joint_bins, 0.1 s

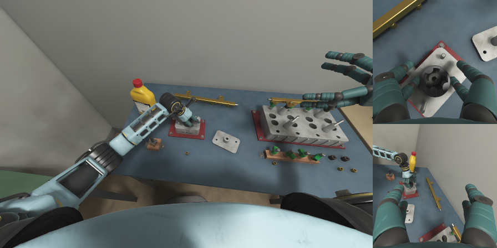R joints -10 45 61 125 109 -88 38, 384 -371 440, 70 63 -34, 71 -58 40, 112, tips 19 -66 131, 19 66 131, -19 66 131, -19 -66 131. L joints 40 9 -52 81 -140 71 -98, 537 -49 90, 28 -40 -87, -83 -55 -1, 81, tips 19 49 131, 19 -48 131, -19 -37 131, -19 37 131. Torso joints 919. Base. Head -3 56. Camera 125 -6 648, 56 -3 -83, -5 -100 0

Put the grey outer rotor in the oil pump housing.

128 128 128 128 128 128 128 255 128 128 128 128 128 128 128 128 128 128 128 128 128 128 128 128 128 128 128 180 128 126 128 128 130 128 128 122 128 128 134 128 128 128 128 128 128 128
